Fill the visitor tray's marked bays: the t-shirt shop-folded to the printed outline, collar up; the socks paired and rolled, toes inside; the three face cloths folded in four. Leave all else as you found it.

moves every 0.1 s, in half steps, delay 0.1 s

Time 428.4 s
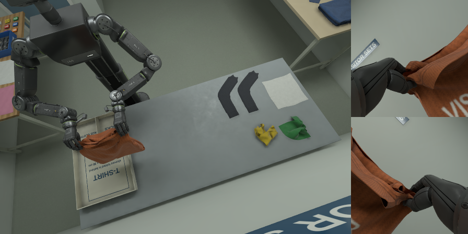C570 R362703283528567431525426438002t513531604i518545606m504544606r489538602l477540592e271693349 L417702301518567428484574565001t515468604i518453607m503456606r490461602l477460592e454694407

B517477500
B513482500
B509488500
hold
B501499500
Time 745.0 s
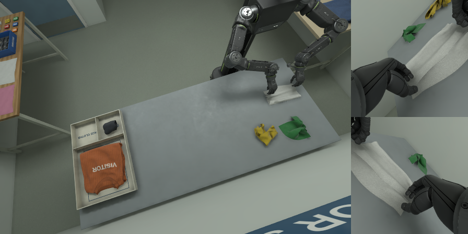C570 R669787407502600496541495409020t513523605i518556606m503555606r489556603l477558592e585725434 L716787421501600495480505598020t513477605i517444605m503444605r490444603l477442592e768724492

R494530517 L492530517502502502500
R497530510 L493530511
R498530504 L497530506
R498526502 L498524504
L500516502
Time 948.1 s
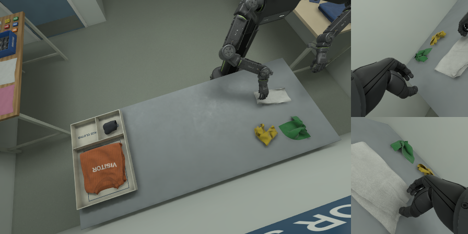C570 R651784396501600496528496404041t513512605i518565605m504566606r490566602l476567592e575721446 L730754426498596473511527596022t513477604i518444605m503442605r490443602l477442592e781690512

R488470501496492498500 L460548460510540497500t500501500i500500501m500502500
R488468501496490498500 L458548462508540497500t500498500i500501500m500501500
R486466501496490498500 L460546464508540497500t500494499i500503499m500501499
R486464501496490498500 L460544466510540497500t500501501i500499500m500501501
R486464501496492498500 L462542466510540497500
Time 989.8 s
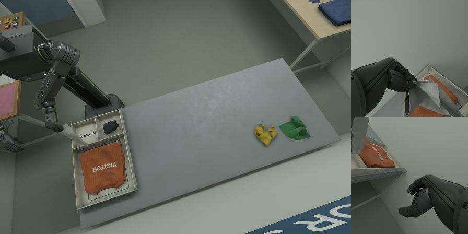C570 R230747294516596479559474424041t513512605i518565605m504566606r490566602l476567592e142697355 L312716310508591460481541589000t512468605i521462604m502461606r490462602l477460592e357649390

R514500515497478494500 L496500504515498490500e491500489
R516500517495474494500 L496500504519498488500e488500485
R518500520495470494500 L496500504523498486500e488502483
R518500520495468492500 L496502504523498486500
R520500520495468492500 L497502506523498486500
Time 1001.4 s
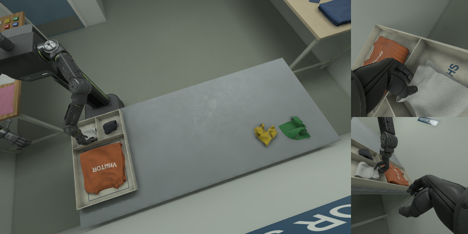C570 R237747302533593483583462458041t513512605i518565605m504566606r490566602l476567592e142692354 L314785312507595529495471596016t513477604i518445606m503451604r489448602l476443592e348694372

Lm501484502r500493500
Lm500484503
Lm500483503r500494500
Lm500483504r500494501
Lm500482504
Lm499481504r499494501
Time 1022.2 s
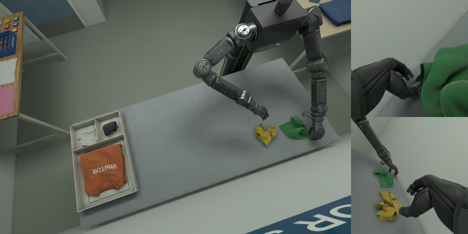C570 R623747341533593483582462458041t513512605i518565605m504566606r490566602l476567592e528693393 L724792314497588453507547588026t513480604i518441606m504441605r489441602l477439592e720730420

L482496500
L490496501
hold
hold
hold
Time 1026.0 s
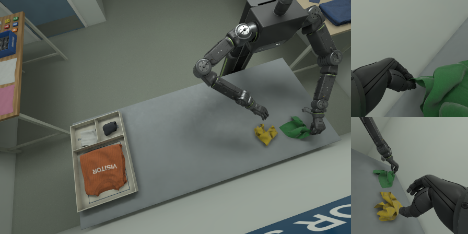C570 R623747341533593483582462458041t513512605i518565605m504566606r490566602l476567592e528693393 L719781318497588453505547588000t512468606i517458605m504460606r489462602l477460592e736720425

L494412537e552426515
L494410539500496500500e546430520
L494410539498496500500e540434522
L494410539498494500500e537440525
L492410539498494502500e533444527
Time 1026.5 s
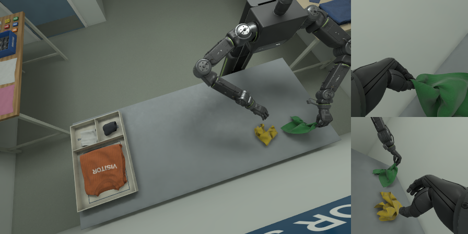C570 R623747341533593483582462458041t513512605i518565605m504566606r490566602l476567592e528693393 L718765325499588452502548588000t512468606i517458605m504460606r489462602l477460592e749704429

L490410541500494502500
L490412541500496500500
L490414543500496500500
L490414545498496500500
L489416547498494500500
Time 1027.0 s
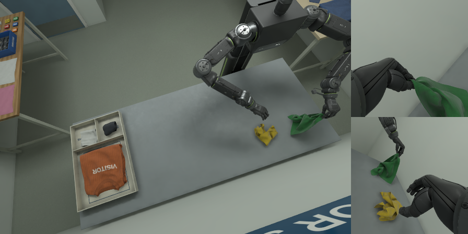C570 R623747341533593483582462458041t513512605i518565605m504566606r490566602l476567592e528693393 L716744335502588452497548588000t512468606i517458605m504460606r489462602l477460592e755693436

L489416549e517456530
L487418550498496500500
L487418552498496500500
L487420555500494500500
L488420557500494500500
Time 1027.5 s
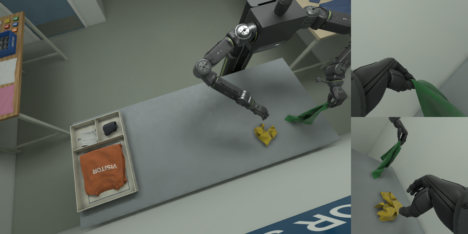C570 R623747341533593483582462458041t513512605i518565605m504566606r490566602l476567592e528693393 L714727346503587451494549587000t512468606i517458605m504460606r489462602l477460592e759684444

L486422558498494500500
L484422558498496498500
L486428558498496498500
L485434554500496500500e505472526
L488446545500496500500e504474522
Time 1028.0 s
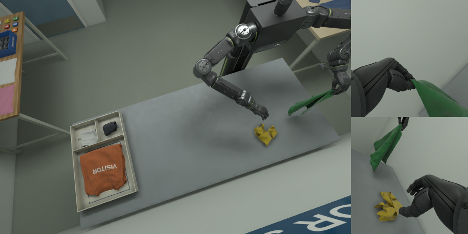C570 R623747341533593483582462458041t513512605i518565605m504566606r490566602l476567592e528693393 L711710358506587450490550586000t512468606i517458605m504460606r489462602l477460592e762679452

L491458535
L494476521
L497488510
hold
hold
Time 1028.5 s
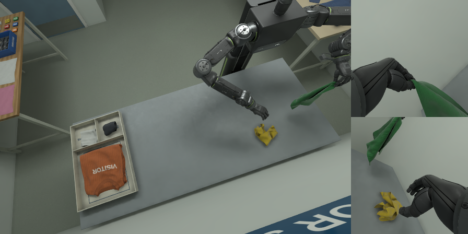C570 R623747341533593483582462458041t513512605i518565605m504566606r490566602l476567592e528693393 L709702365507587451488550586000t512468606i517458605m504460606r489462602l477460592e762675456

hold
hold
hold
hold
hold
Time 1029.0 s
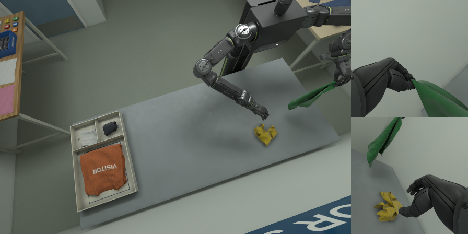C570 R623747341533593483582462458041t513512605i518565605m504566606r490566602l476567592e528693393 L709702365507587451489550586000t512468606i517458605m504460606r489462602l477460592e762675456

hold
hold
hold
hold
hold
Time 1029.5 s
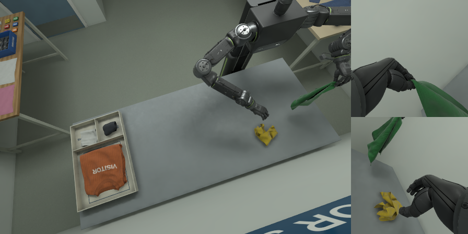C570 R623747341533593483582462458041t513512605i518565605m504566606r490566602l476567592e528693393 L709702365507587451489550586000t512468606i517458605m504460606r489462602l477460592e762675456

hold
hold
hold
hold
hold
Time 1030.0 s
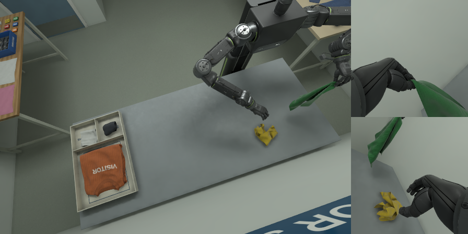C570 R623747341533593483582462458041t513512605i518565605m504566606r490566602l476567592e528693393 L709702365507587451489550586000t512468606i517458605m504460606r489462602l477460592e762675456

hold
hold
hold
hold
hold
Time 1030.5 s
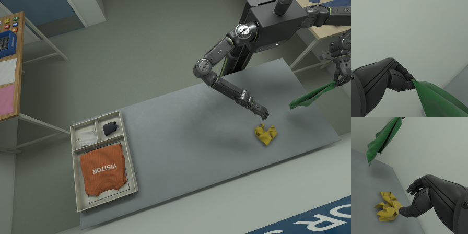C570 R623747341533593483582462458041t513512605i518565605m504566606r490566602l476567592e528693393 L709702365507587451489550586000t512468606i517458605m504460606r489462602l477460592e762675456

hold
hold
hold
hold
hold
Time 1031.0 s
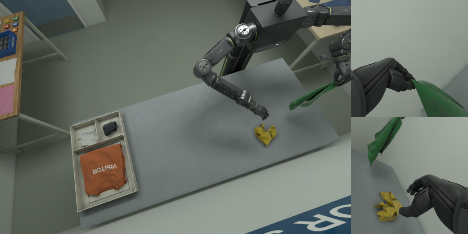C570 R623747341533593483582462458041t513512605i518565605m504566606r490566602l476567592e528693393 L709702365507587451489550586000t512468606i517458605m504460606r489462602l477460592e762675456

hold
hold
hold
hold
hold
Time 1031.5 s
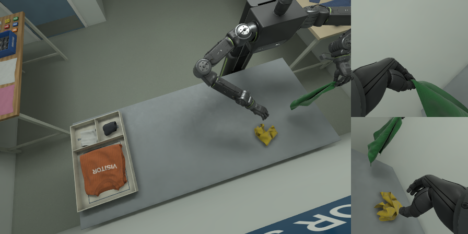C570 R623747341533593483582462458041t513512605i518565605m504566606r490566602l476567592e528693393 L709702365507587451489550586000t512468606i517458605m504460606r489462602l477460592e762675456

hold
hold
hold
hold
hold
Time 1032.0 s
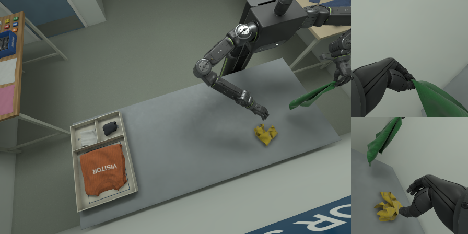C570 R623747341533593483582462458041t513512605i518565605m504566606r490566602l476567592e528693393 L709702365507587451489550586000t512468606i517458605m504460606r489462602l477460592e762675456

hold
hold
hold
hold
hold
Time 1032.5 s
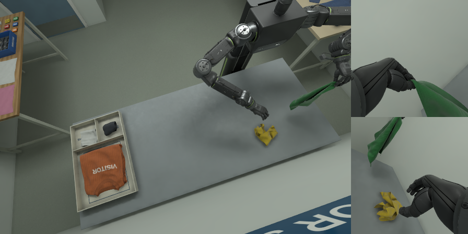C570 R623747341533593483582462458041t513512605i518565605m504566606r490566602l476567592e528693393 L709702365507587451489550586000t512468606i517458605m504460606r489462602l477460592e762675456

hold
hold
hold
hold
hold
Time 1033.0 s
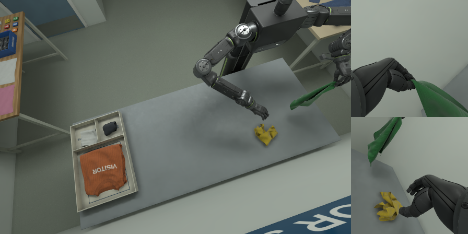C570 R623747341533593483582462458041t513512605i518565605m504566606r490566602l476567592e528693393 L709702365507587451489550586000t512468606i517458605m504460606r489462602l477460592e762675456

hold
hold
hold
hold
hold
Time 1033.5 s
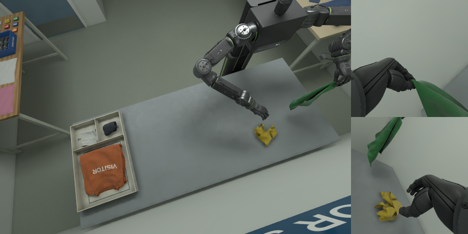C570 R623747341533593483582462458041t513512605i518565605m504566606r490566602l476567592e528693393 L709702365507587451489550586000t512468606i517458605m504460606r489462602l477460592e762675456

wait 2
R504498504504502498500t500505500i500496500m500495500r500495500l501497500
R511498505510504495500t500506500i500495500m500490500l501491500
R518500504517506492500i500495500m500495500r500495500
R525500506521508490500t500506500i500495500m500494500r500494500l500497500 L500498500
R531500507527510487500t500506500i500495500r500495500l500498500
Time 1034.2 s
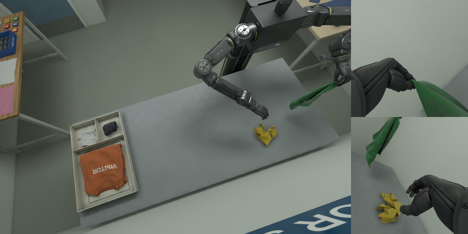C570 R625747341535593487581463454030t513517605i518561605m504559606r490562603l477560592e528693393 L709702365507587451489550586000t512468606i517458605m504460606r489462602l477460592e762675456

R535498509529510485500t500503499i500499500m500498499
R537500508530512483500t500508498i500496499m500497499
R541500510530512483500t500501500i500498500m500499500 L498500504
R543500510531512485500
R547498509531512485500
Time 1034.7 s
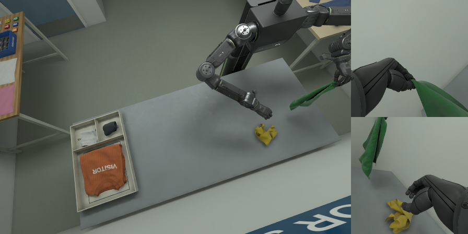C570 R632747343545589504572466440018t513525604i518555605m504555605r490557602l477558592e532696389 L709702365507587451489550586000t512468606i517458605m504460606r489462602l477460592e762675456

R547500511531512485500t500499500
R550500513530512483500 L500498502
R549500511530510483500
R551502511530510483500
R554500513531512485500
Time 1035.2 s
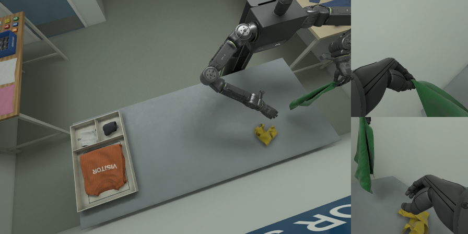C570 R643747346556580520563474427020t513523605i517555605m504555605r490557602l477558592e538700384 L709702365507587451489550586000t512468606i517458605m504460606r489462602l477460592e762675456

R555502513531512485500
R556502515530512483500
R556502515528512481500
R558504516524514480500
R562508516522516478500
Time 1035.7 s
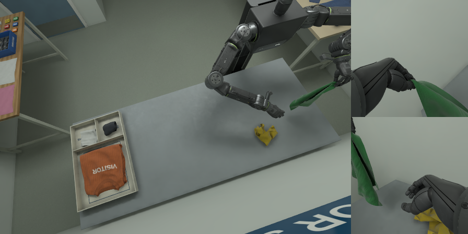C570 R656748348567566532554485417020t513523604i517555605m504555605r490557602l477558592e546706381 L709702365507587451489550586000t512468606i517458605m504460606r489462602l477460592e762675456

R566512518522516476500
R568514517522516474500
R570516519522518474500
R572518519522518474500
R570520517522516476500
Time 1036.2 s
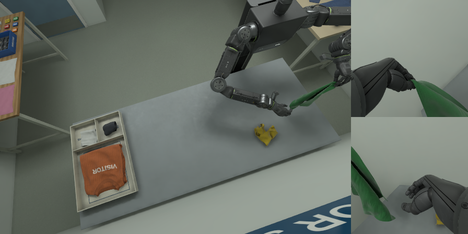C570 R671750352581547534542492410020t513523604i517555605m504555605r490557602l477558592e556724385 L709702365507587451488550586000t512468606i517458605m504460606r489462602l477460592e762675456

R566518516518514478500
R556516515514512483500
R544512514511510487500
R525508510507506491500
R509502505504504496500
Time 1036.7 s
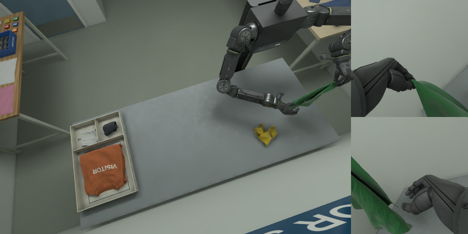C570 R685753355590530530532499405020t513523604i517555605m504555605r490557602l477558592e569741394 L709702365507587451488550586000t512468606i517458605m504460606r489462602l477460592e762675456

R500500502
hold
hold
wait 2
R496498500
R494498501
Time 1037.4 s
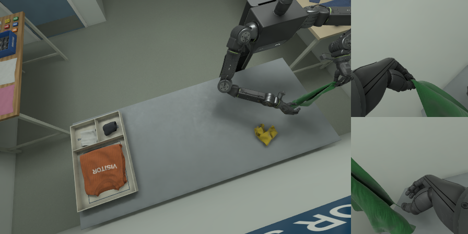C570 R687753355592528529530500405020t513523604i517555605m504555605r490557602l477558592e571743396 L709702365507587451488550586000t512468606i517458605m504460606r489462602l477460592e762675456

hold
hold
R498498502
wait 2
R504500504
R511502505
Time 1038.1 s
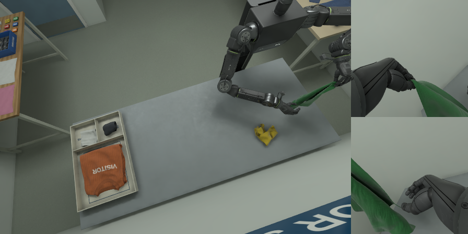C570 R687753355592528529530500405020t513523604i517555605m504555605r490557602l477558592e571743396 L709702365507587451488550586000t512468606i517458605m504460606r489462602l477460592e762675456

R519504508
R525504510
R531506513
R535508513
R535508513
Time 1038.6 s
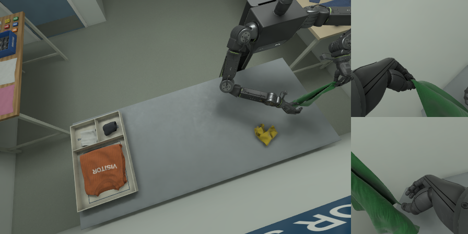C570 R692755357592528529531500405020t513523604i517555605m504555605r490557602l477558592e575744397 L709702365507587451488550586000t512468606i517458605m504460606r489462602l477460592e762675456

R531506511
R525504510
R519504508
R511502505
hold
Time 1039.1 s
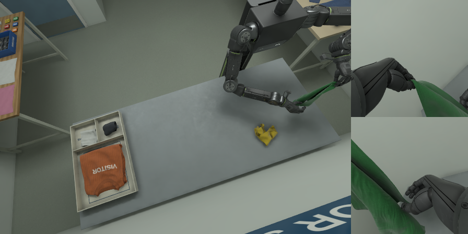C570 R698756359592528529531500405020t513523604i517555605m504555605r490557602l477558592e582747399 L709702365507587451488550586000t512468606i517458605m504460606r489462602l477460592e762675456

hold
hold
hold
hold
hold
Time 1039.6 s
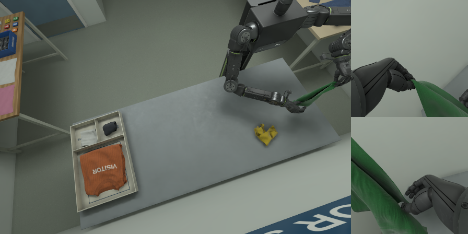C570 R699756359592528529530500405020t513523604i517555605m504555605r490557602l477558592e583747399 L709702365507587451488550586000t512468606i517458605m504460606r489462602l477460592e762675456

hold
hold
hold
hold
hold
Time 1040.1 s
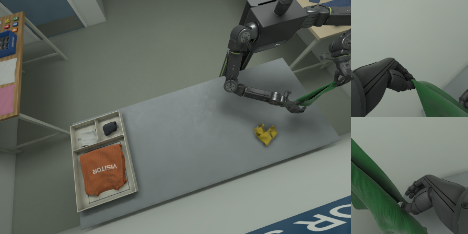C570 R699756359592528529530500405020t513523604i517555605m504555605r490557602l477558592e583747399 L709702365507587451488550586000t512468606i517458605m504460606r489462602l477460592e762675456

hold
hold
hold
hold
hold
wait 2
